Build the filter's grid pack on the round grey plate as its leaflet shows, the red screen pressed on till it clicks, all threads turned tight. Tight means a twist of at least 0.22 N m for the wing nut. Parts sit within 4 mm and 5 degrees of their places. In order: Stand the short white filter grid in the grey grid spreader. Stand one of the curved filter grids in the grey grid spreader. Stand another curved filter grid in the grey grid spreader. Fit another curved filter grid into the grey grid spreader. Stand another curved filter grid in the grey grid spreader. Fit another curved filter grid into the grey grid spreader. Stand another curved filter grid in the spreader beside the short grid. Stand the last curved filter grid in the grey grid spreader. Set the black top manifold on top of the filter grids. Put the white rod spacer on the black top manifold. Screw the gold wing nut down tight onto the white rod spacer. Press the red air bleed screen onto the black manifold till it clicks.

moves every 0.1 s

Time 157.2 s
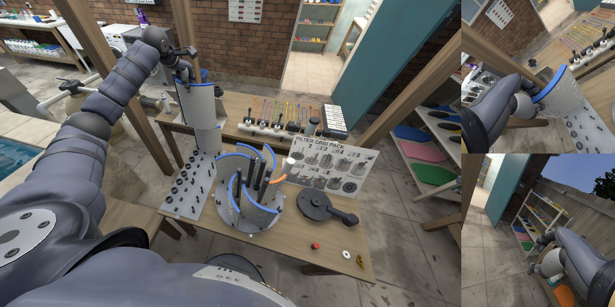C551 R705623315534587537571451551034t515522625i523572626m506572625r490540566l479539559e637557221 L456583408500600500475500403005t515463624i524443625m506443625r490458556l478458551e408567325 E518551

L526488474500498500500
L533485468501497500500
L537482464501497500500
L537482462500497501500
L537483462500497501500
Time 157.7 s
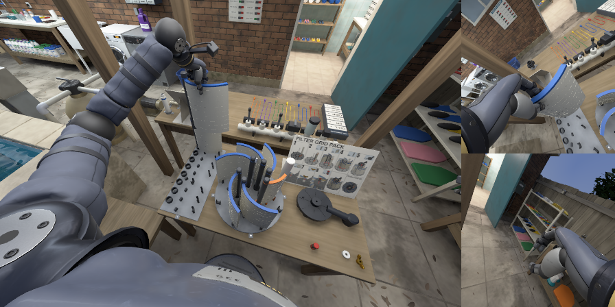C551 R705623315534587537571451551034t515522624i523572626m506572625r490540566l479539559e637557222 L473576392500600501480501402005t515463624i524443625m506443625r490458556l478458551e411567326 E518551

L537483463500497500500e518493510
L538482463500497500500e521491511
L538482462500496500500e524486512
L538483462500496500500e521477511
L538483462501497500500t509448461i493530483r500499500e521465510
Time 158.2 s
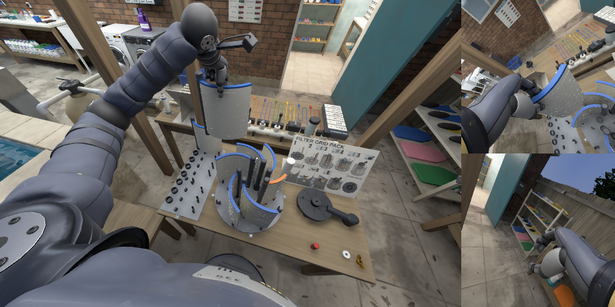C551 R705623315534587537571451551034t515522624i523572626m506572625r490540566l479539559e637557221 L493567372500600502487502401005t515463624i524443625m506443625r490458556l478458551e422560332 E518551

L537484462501497500500e522461509
L537486462500497500500e526459506
L538490461500497500500e529458504
L539495461500497500500e533459501
L540500461500497500500e535462499
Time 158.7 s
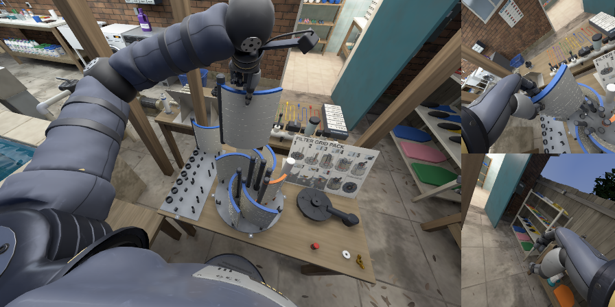C551 R705622315534587537571451551034t515522624i523572626m506572625r490540566l479539559e637557221 L514561351499600504493504400005t515463624i524443625m506443625r490458556l478458551e436539335 E518551

L539506461500497500500e538463495
L538510462501497500500e539464492
L536515463500496500500e542465488
L535520463500496500500e543468485
L534524465500497500500e545471481
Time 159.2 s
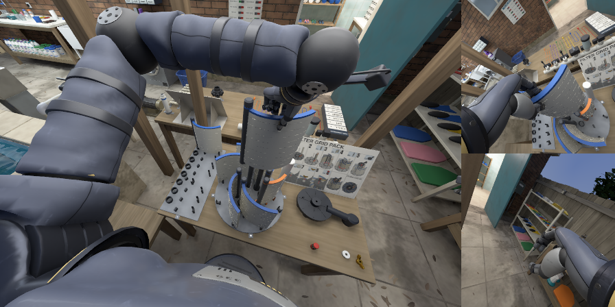C551 R705623315534587537571451551034t515522624i523572626m506572625r490540566l479539559e637557222 L534569331498600504499504400005t515463624i524443625m506443625r490458556l478458551e458520330 E518551

L531530469500498500500e544483482
L526536473501498500500e541501488
L519544481e534520497
L511550488500499500500e525540507
L504553495e515556513
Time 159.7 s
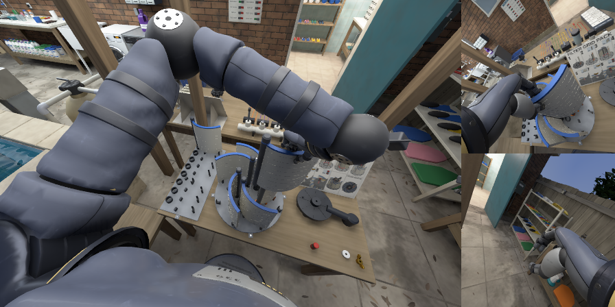C551 R705623315534587537571451551034t515522624i523572626m506572625r490540566l479539559e637557222 L547590319498600505503505400005t515463624i524443625m506443625r490458556l478458551e478525327 E518551

L501554499e508566513
L499554500500500499500e503569509
L499554499e500569503
L499554499e496565499
L499554499e497556494
